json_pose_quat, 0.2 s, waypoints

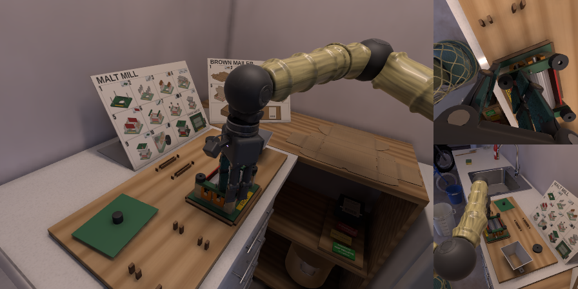R 666 -77 1017, 0 0 -100, 77 -64 0, 32. Base. Camera 519 312 1363, 40 -77 -50, -86 -50 9
{"arm": {"position": [0.666, -0.077, 1.017], "rotation": [0.000, 0.907, 0.422, -0.001], "gripper": 0.032}, "base": [0.000, 0.000, 0.000]}

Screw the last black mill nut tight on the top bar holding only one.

{"arm": {"rotation": [0.000, 0.926, 0.379, -0.001]}}
